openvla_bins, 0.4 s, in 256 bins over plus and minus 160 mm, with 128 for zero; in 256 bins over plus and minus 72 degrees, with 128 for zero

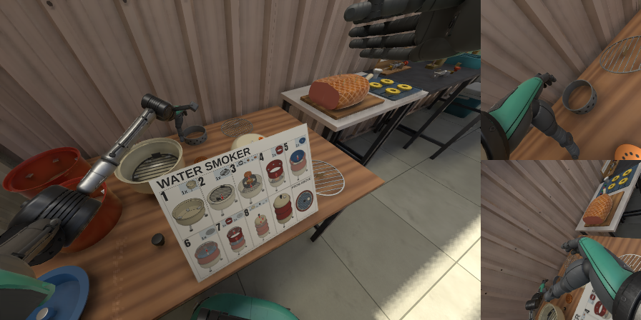R 168 -200 227, -83 -25 50, 56 -47 68, 96, tips 15 -12 123, 21 106 124, 4 106 125, -13 107 122, -28 104 102. L -245 -140 696, 0 55 83, 13 83 -55, 96, tips 15 32 111, 21 -125 112, 4 -125 113, -12 -125 109, -28 -116 94. Base. Head 10 36. Camera 509, -3 -70 -72

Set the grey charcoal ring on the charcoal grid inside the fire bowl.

128 128 128 128 128 128 255 128 128 128 128 128 128 128 128 128 128 128 128 128 128 128 135 111 176 128 128 128 255 128 129 127 128 127 127 128 127 127 128 129 130 128 128 128 128 128 128 128 128
